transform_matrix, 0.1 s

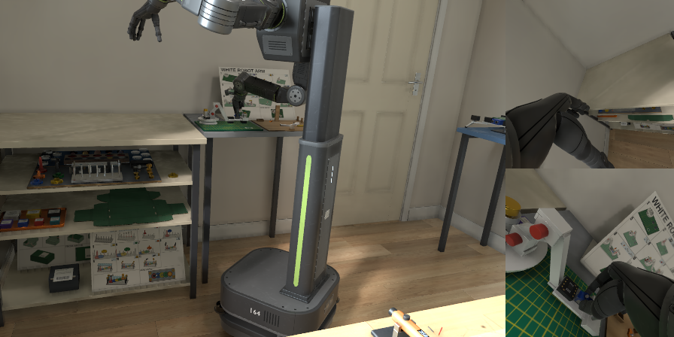R 456 -303 854, -6 -12 -99, 73 -69 4, 2, tips 13 30 105, 13 50 105, 6 38 53, -8 36 47, -18 35 43. L 379 403 1195, 0 0 -100, -100 0 0, 81, tips 13 10 103, 18 -89 104, 3 -90 105, -11 -90 102, -24 -88 86. Base. Camera -635 1472 1205, 46 -84 -29, -86 -50 6
right matrix: 0.686 0.726 -0.056 0.456 0.717 -0.687 -0.116 -0.303 -0.123 0.039 -0.992 0.854; gripper: 0.002; thumb: 0.013 0.030 0.105; index: 0.013 0.050 0.105; middle: 0.006 0.038 0.053; ring: -0.008 0.036 0.047; little: -0.018 0.035 0.043
left matrix: -0.001 -1.000 -0.001 0.379 -1.000 0.001 -0.003 0.403 0.003 0.001 -1.000 1.195; gripper: 0.081; thumb: 0.013 0.010 0.103; index: 0.018 -0.089 0.104; middle: 0.003 -0.090 0.105; ring: -0.011 -0.090 0.102; little: -0.024 -0.088 0.086
base: 0.000 0.000 0.000

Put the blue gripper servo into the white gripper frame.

right matrix: 0.690 0.724 0.001 0.455 0.724 -0.689 -0.033 -0.306 -0.023 0.024 -0.999 0.847; gripper: 0.000; thumb: 0.015 0.039 0.102; index: 0.015 0.041 0.102; ring: -0.008 0.037 0.047
left matrix: -0.001 -1.000 -0.002 0.379 -1.000 0.001 -0.003 0.402 0.003 0.002 -1.000 1.195
